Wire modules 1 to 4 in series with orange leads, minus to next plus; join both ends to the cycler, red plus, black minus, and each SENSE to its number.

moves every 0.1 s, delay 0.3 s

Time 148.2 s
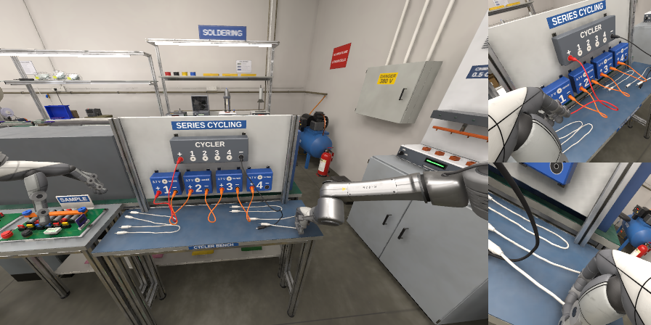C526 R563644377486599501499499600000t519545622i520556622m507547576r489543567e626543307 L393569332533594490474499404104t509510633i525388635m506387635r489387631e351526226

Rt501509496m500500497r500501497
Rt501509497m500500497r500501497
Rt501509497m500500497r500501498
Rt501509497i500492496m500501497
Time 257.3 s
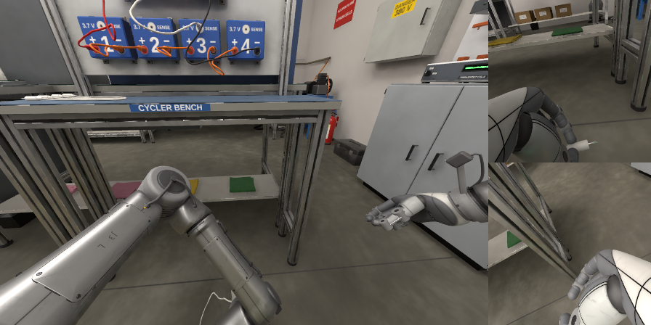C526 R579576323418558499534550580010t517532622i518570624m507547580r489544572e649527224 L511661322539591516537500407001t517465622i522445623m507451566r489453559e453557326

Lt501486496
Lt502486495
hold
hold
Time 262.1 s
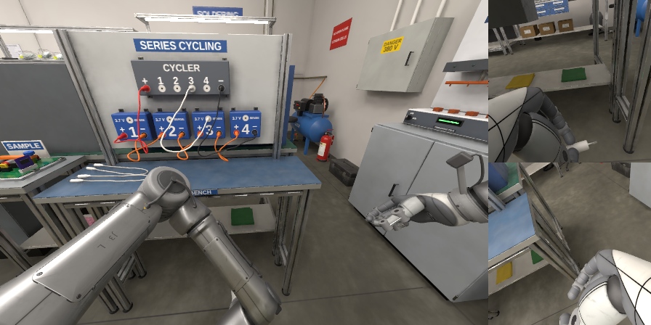C526 R579576323418558499534550580010t517532622i518570624m507547580r489544572e648527224 L511661322539591516537500407001t517465622i519444624m507451567r489453560e453557326

R499477499e500479502 L500477500e500478500
R499474499e500479502 L499474499e499475500
R499474499e500479501 L499474499e499475500
R500475499e500479501 L500475500e500477500
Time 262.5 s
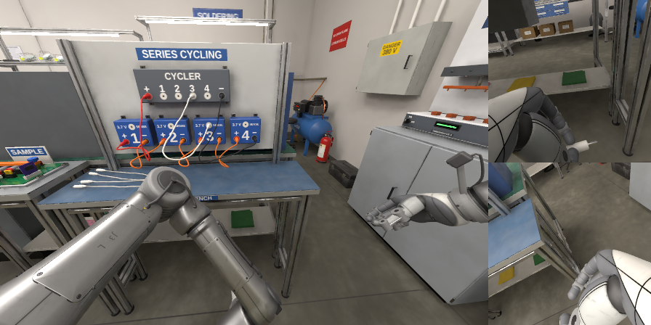C526 R579576323418558499534550580010t517532622i518570624m507547580r489544572e648528224 L512661322539591516537500407001t517465622i519444624m507451567r489453560e453559326

R500477499e500479502 L500478499e500478500
R499477499e500478502 L499477499e500478500
R499479499e500478503 L499479499e500480500
R499477499e500478502 L500477499e500478500
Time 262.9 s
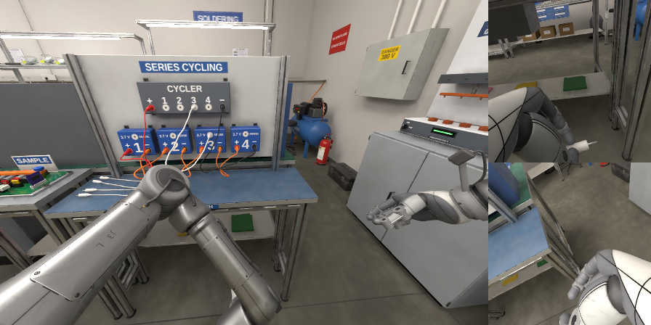C526 R579575323418558499534550580010t517532622i518570624m507547580r489544572e648527224 L512660322539590516537500407001t517465622i519444624m507451567r489453560e453556326

R499475499e500478502 L500476499e500477500
R499476499e500478502 L499477500e500477500
R499479499e500478502 L499479499e500479500
R499479499e500479502 L500478499e500479500
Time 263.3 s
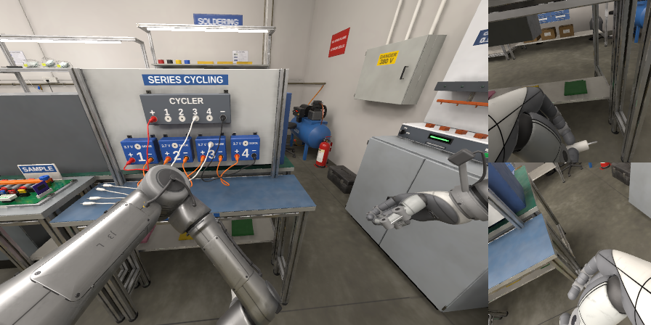C526 R579575323418558499534550580010t517532622i518570624m507547580r489544572e648528224 L512660322539590516537500407001t517465622i519444624m507451567r489453560e452558326

R499479499e500479502 L500479499e500480500
R499478499e500480502 L499479499e500480500
R499479499e500480502 L499480499e500480500
R499478499e500480502 L500479500e500479500
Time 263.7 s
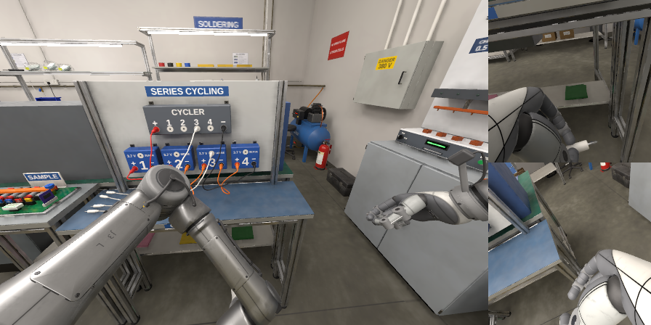C526 R579575323418558499534550580010t517532622i518570624m507547580r489544572e648528224 L512660322539590516537500407001t517465622i519444624m507451567r489453560e452558326

R499478499e501480502 L500479500e500479500
R499477499e501479502 L499477499e500478500
R499477499e500478502 L499477499e500478500
R499479499e500479502 L499479499e500480500
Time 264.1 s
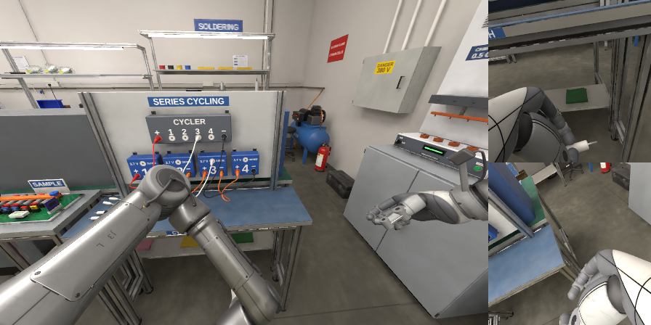C526 R579575323418558499534550580010t517532622i518570624m507547580r489544572e648528224 L512660322539590516537500407001t517465622i519444624m507451567r489453560e453558326

R499480499e500480502 L500480499e500481500
R499480499e500480502 L500480499e500480500
R499479499e500480502 L499479499e500480500
R499479499e501481502 L499480499e500480500
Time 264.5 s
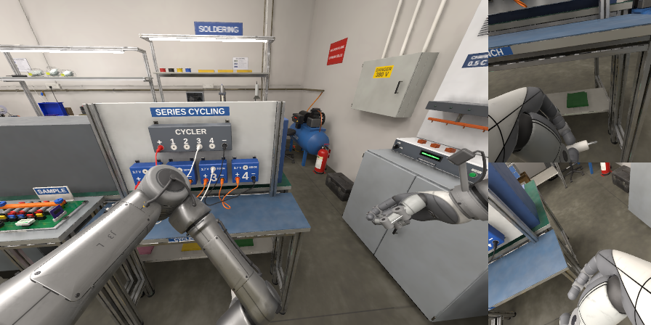C526 R579575323418558499534550580010t517532622i518570624m507547580r489544572e648527224 L512660322539590516537500407001t517465622i519444624m507451567r489453560e452557326

R499482499e501480503 L499482500e500482500
R499487499e500481503 L500487500e501486500
R499492498e500488501 L500491499
L499495499
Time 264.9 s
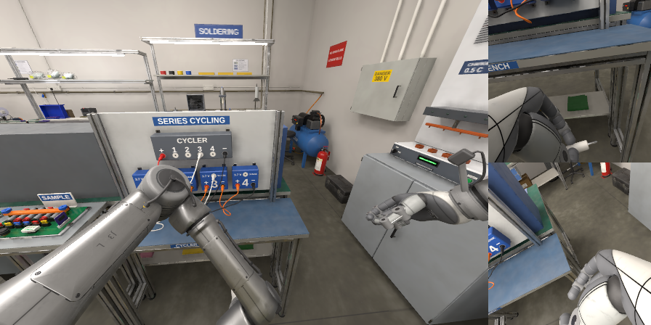C526 R579576323418558499534550580010t517532622i518570624m507547580r489544572e648527224 L511661322539591516537500407001t517465622i519444624m507451567r489453560e453557326

R499497499
hold
hold
hold
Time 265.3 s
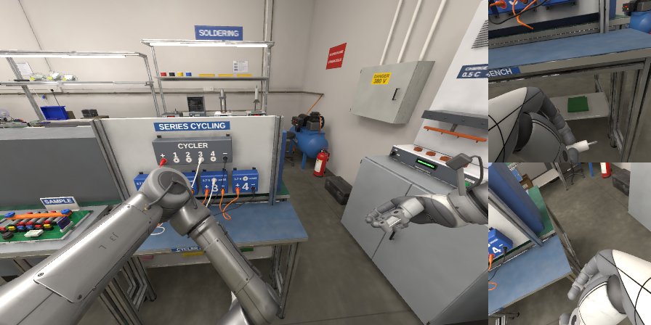C526 R579577323418558499534550580010t517532622i518570624m507547580r489544572e648527224 L511662322539591516537500407001t517465622i519444624m507451567r489453560e453558326

hold
hold
hold
hold
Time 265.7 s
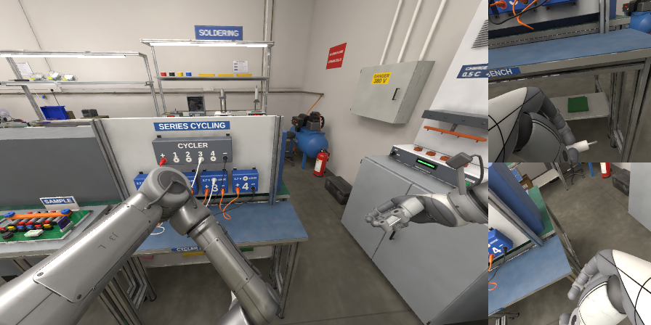C526 R579577323418558499534550580010t517532622i518570624m507547580r489544572e648527224 L511661322539591516537500407001t517465622i519444624m507451567r489453560e453558326

hold
hold
hold
hold
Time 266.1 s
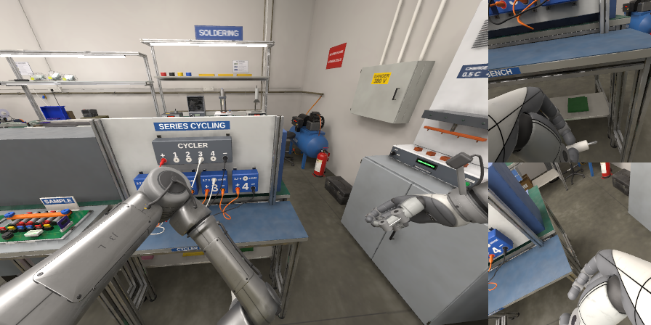C526 R579577323418558499534550580010t517532622i518570624m507547580r489544572e648527224 L511661322539590516537500407001t517465622i519444624m507451567r489453560e453558326

hold
hold
hold
hold
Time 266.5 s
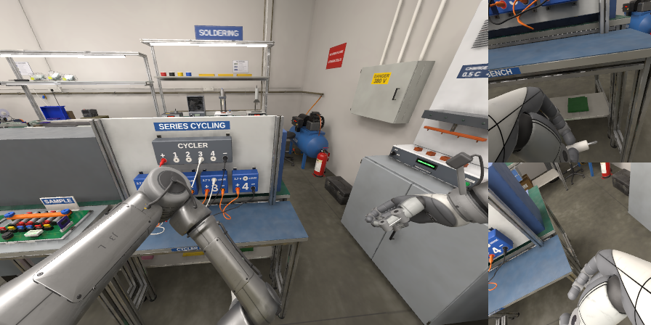C526 R579577323418558499534550580010t517532622i518570624m507547580r489544572e648527224 L511661322539590516537500407001t517465622i519444624m507451567r489453560e453558326

hold
hold
hold
hold
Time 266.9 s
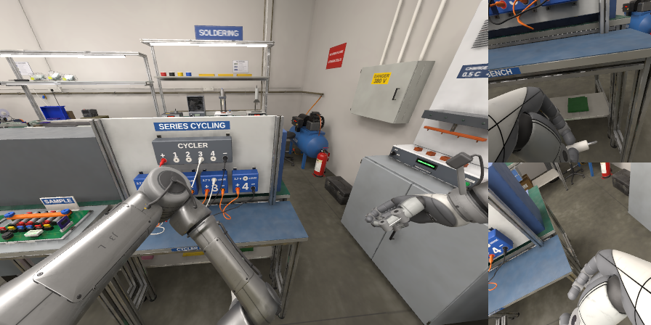C526 R579577323418558499534550580010t517532622i518570624m507547580r489544572e648527224 L511661322539590516537500407001t517465622i519444624m507451567r489453560e453558326

hold
hold
hold
hold
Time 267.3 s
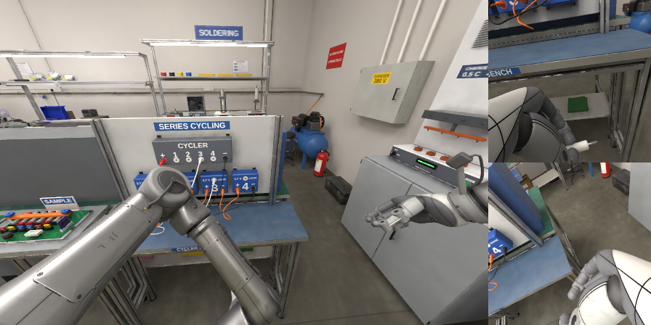C526 R579577323418558499534550580010t517532622i518570624m507547580r489544572e648527224 L511661322539590516537500407001t517465622i519444624m507451567r489453560e453558326

hold
hold
hold
hold
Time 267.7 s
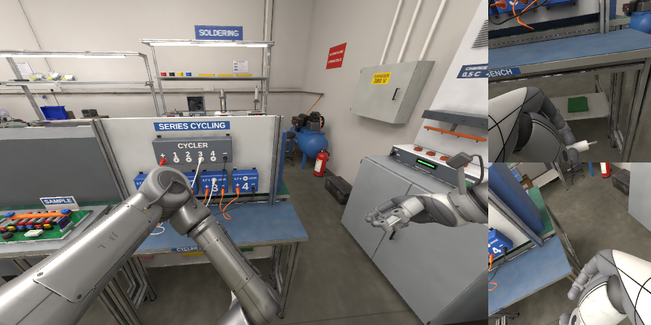C526 R579577323418558499534550580010t517532622i518570624m507547580r489544572e648527224 L511661322539590516537500407001t517465622i519444624m507451567r489453560e453558326

hold
hold
hold
hold
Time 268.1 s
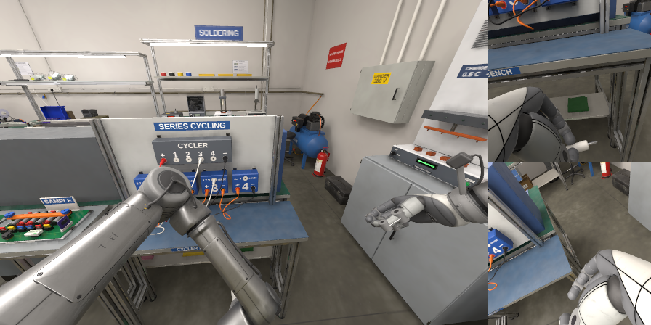C526 R579577323418558499534550580010t517532622i518570624m507547580r489544572e648527224 L511661322539590516537500407001t517465622i519444624m507451567r489453560e453558326

hold
hold
hold
hold
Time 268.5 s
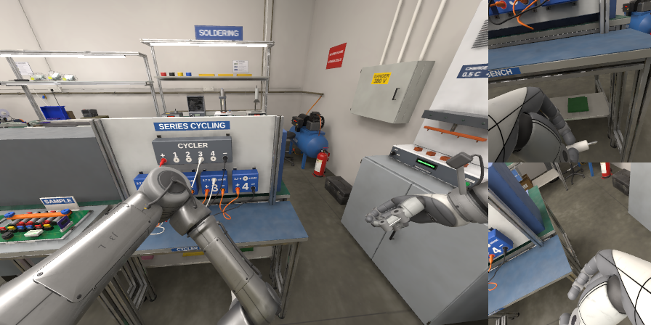C526 R579577323418558499534550580010t517532622i518570624m507547580r489544572e648527224 L511661322539590516537500407001t517465622i519444624m507451567r489453560e453558326

hold
hold
hold
Lt502486495i504515490
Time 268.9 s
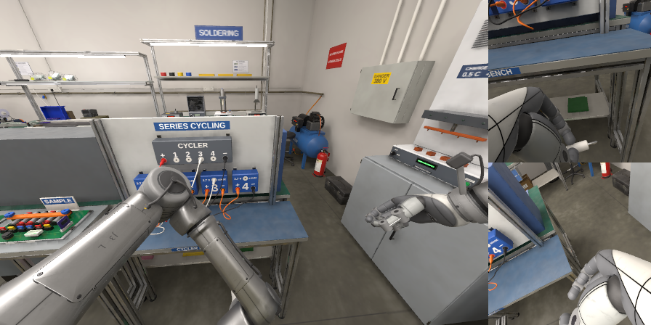C526 R579577323418558499534550580010t517532622i518570624m507547580r489544572e648527224 L511661322539590516537500407001t517465622i519444624m507451567r489453560e453558326

hold
hold
hold
hold
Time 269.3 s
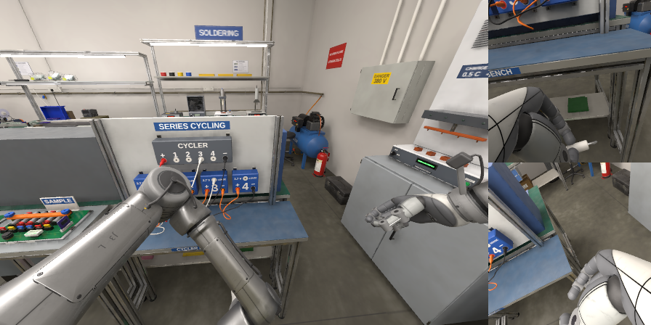C526 R579577323418558499534550580010t517532622i518570624m507547580r489544572e648527224 L511661322539590516537500407001t517465622i519444624m507451567r489453560e453558326

hold
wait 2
L499482497500495500500
L499464496499490499500
L499455495499487499500t502484495i504517489
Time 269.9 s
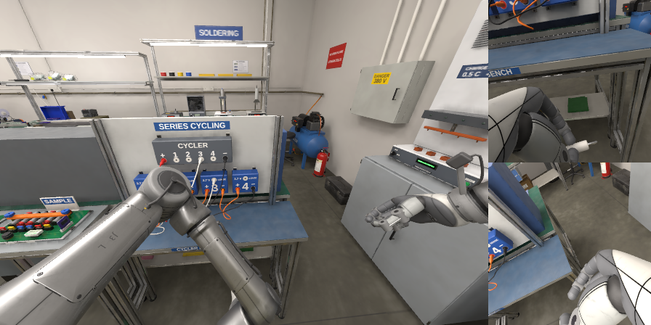C526 R579577323418558499534550580010t517532622i518570624m507547580r489544572e648527224 L511661322539590516537500407001t517465622i519444624m507451567r489453560e453558326

L498452495499486499500t502481493i504519486
L497451495499486499500t502478491i505522484
L496452496499486499500t503475489i506524481
L494451498499486499500t503472487i506527478
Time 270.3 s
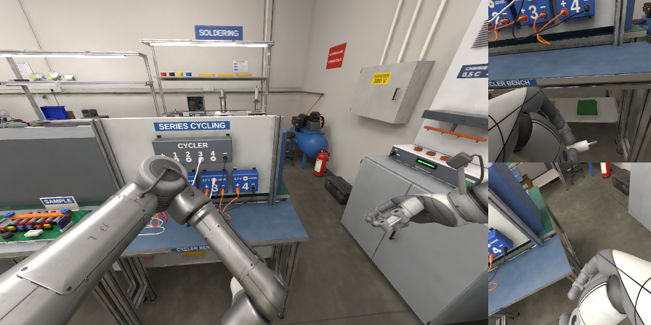C526 R579577323418558499534550580010t517532622i518570624m507547580r489544572e648527224 L511643321537590522553499415001t517465622i520444624m507451567r489453560e452547326

L493451499499486499500t504469485i507529475
L491452501499486499500t504469485
L490453503499486499500t504470485e488468493
L488453505499486499500t504470485e490456488
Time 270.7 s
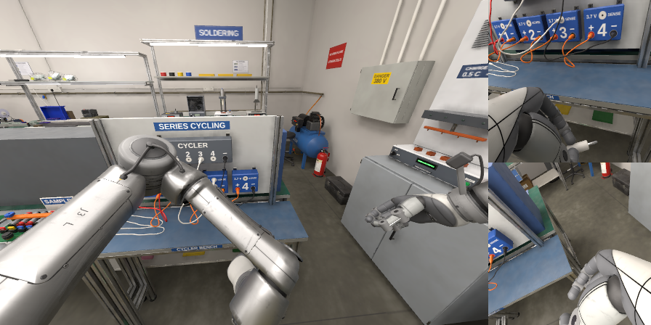C526 R579577323418558499534550580010t517532622i518570624m507547580r489544572e648527224 L508622320533590528570497428001t517465622i520444624m507451567r489453560e448535325

L486453508499485499500t504470485e487456486
L484455511499485499500t504470485e480466487
R499499499 L481458515499486499500t504470485e478468485
L479461519499486499500t504470485e478466482
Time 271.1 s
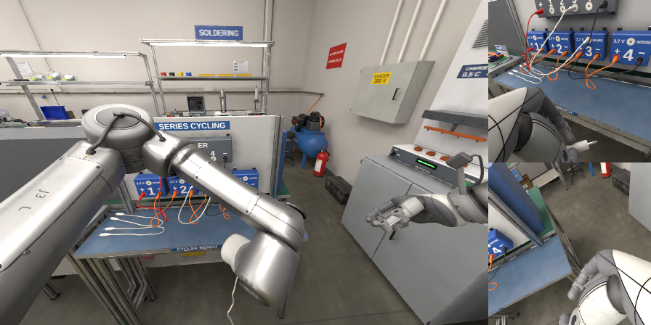C526 R579577323418558499534550580010t517532622i518570624m507547580r489544572e648527224 L503602323528590534583495445001t517465622i520444624m507451567r489453560e443518320

L478463522499486499500t504470485e477475484
L478467525499486499500t504470485e476486489
L477471529499486499500t504470485
L476476533499486499500t503470485
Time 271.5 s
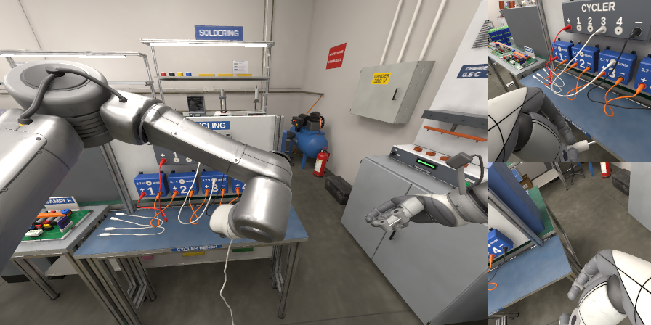C526 R579577323418558499534550580010t517532622i518570624m507547580r489544572e648527224 L495585332522590537593492464001t517465622i520444624m507451567r489453560e432505313

L476480535500486499500t503470485e490488490
L477483537500486499500t503470485e497489492
L478485539500486500500t503470485e498499499
L479490542500486500500t503470485e501507505
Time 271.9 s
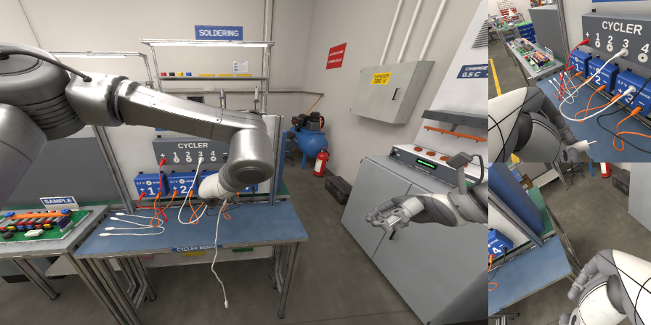C526 R579577323418558499534550580010t517532622i518570624m507547580r489544572e649527224 L484574346515591539598490485001t517465622i520444624m507451567r489453560e424500309

L481494543500486499500t503470485e505510508
L483497544500487499500t503470485
L485498544500490499500t503470485
L488500543501494500500t503470484
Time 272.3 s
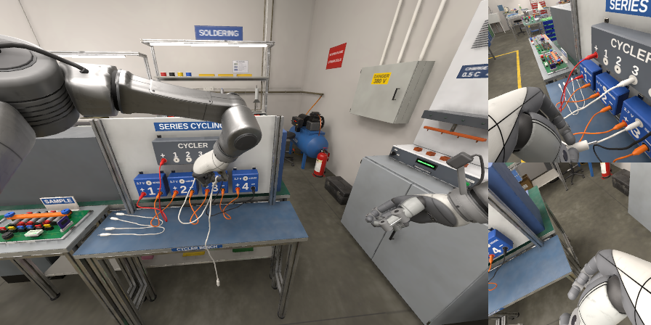C526 R579577323418558499534550580010t517532622i518570624m507547580r489544572e648527224 L475570365508591540599489507001t517465622i520444624m507451567r489453560e424502310

L491502541t503470484
L493501533t503470484
L496501524t503470485
L498501512t503470485
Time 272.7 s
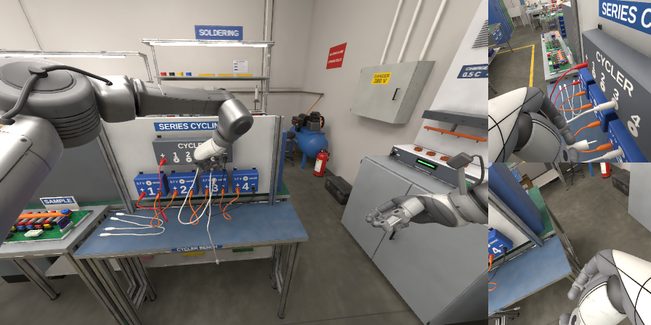C526 R579577323418558499534550580010t517532622i518570624m507547580r489544572e648527223 L470570382504592540598488517000t517464622i520444624m507451567r489453560e428507313

Lt503470485
L500499499t503472486i506527478
Lt502477489i505523482m500500499r500499499
Lt501483492i504518487m500499498r500499498
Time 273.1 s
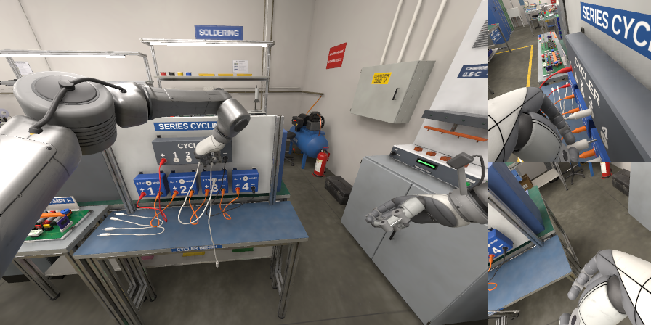C526 R579577322418558499534550580010t517532622i518570624m507547580r489544572e648527223 L469570391504591540598488517000t517464623i520444624m507451567r489453560e432511316

Lt501487494i503515490m500499499r500499499
Lt501487494
Lt501486495m500501501r500500501
Lt501486495i503514491
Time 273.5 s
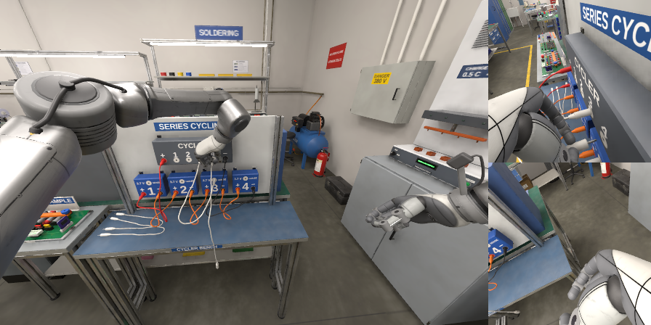C526 R579577323418558499534550580010t517532622i518570624m507547580r489544572e648527223 L469570391504591541598488517001t517464622i520444624m507451566r489453559e432511316

Lt501486495m500501501
Lt501486495m500500501
Lt501486495
Lt501486495
